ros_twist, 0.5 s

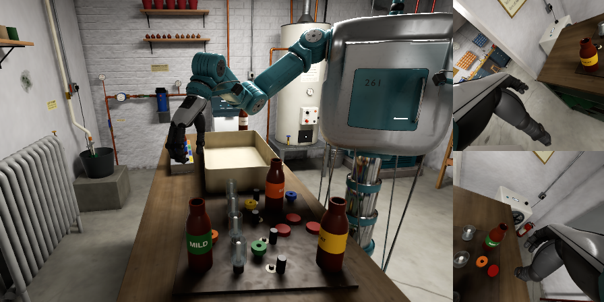R 564 -465 241, -1 0 -100, 97 -24 -1, 46, tips 15 16 124, 24 78 125, 7 77 125. L 436 129 260, 0 0 -100, -100 0 0, 96, tips 15 12 123, 21 -106 124, 4 -106 125. Base. Camera 1066 -166 453, -87 -35 -34, -37 93 -1

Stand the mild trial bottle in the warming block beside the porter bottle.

right_twist: {linear: {x: 0.167, y: 0.117, z: -0.026}, angular: {x: 0.00, y: -0.01, z: -0.01}}
right_gripper: {position: 0.047}
right_thumb: {thumb_x: 0.000, thumb_y: 0.000, thumb_z: 0.000}
right_index: {index_x: 0.000, index_y: 0.000, index_z: 0.000}
right_middle: {middle_x: 0.000, middle_y: 0.000, middle_z: 0.000}
left_twist: {linear: {x: 0.000, y: 0.000, z: 0.000}, angular: {x: 0.00, y: 0.00, z: 0.00}}
left_gripper: {position: 0.096}
left_thumb: {thumb_x: 0.000, thumb_y: 0.000, thumb_z: 0.000}
left_index: {index_x: 0.000, index_y: 0.000, index_z: 0.000}
left_middle: {middle_x: 0.000, middle_y: 0.000, middle_z: 0.000}
cmd_vel: {linear: {x: 0.000, y: 0.000}, angular: {z: 0.000}}
